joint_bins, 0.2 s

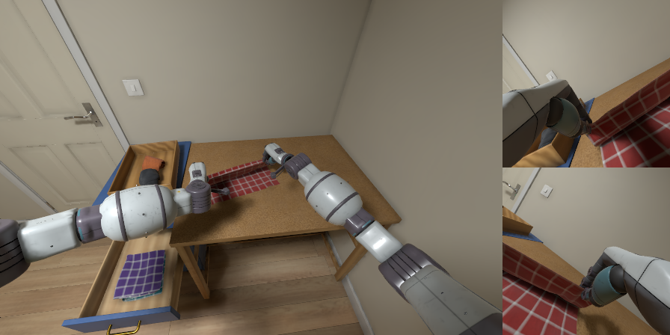R joints 49 30 -35 84 22 -29 20, 899 -179 898, 52 15 -84, 81 24 54, 0, tips 19 50 153, 31 61 155, 5 61 154. L joints 77 39 -91 101 -9 -75 100, 807 144 895, 53 13 -84, -82 -19 -55, 0, tips 17 -47 155, 26 -60 154, 6 -60 154. Torso joints 524. Base. Head -7 41. Camera 166 -10 1507, 75 -9 -66, -12 -99 0

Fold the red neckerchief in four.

120 129 132 131 124 134 130 0 128 128 128 128 128 128 128 128 128 123 127 126 128 119 125 132 0 128 128 128 128 128 128 128 128 128 128 128 128 128 128 128
